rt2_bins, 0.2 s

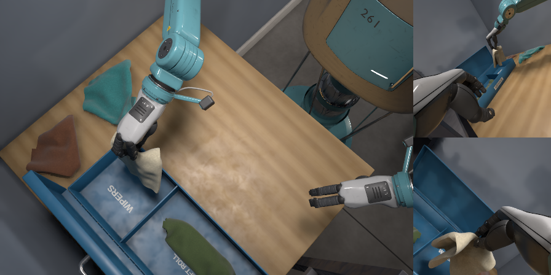R 654 -214 1078, 42 3 -91, 90 5 42, 1, tips 13 36 126, 22 50 126, 3 53 127. L 430 132 1042, 20 -32 -93, -81 47 -34, 40, tips 15 -19 124, 22 -74 125, 4 -75 125. Base. Camera 682 18 1773, -22 -20 -96, -69 72 1

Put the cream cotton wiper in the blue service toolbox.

0 148 125 127 128 120 127 255 128 128 128 128 128 128 128 128 128 128 128 128 128 128 128 147 128 128 128 128 128 128 128 128 128 128 128 128
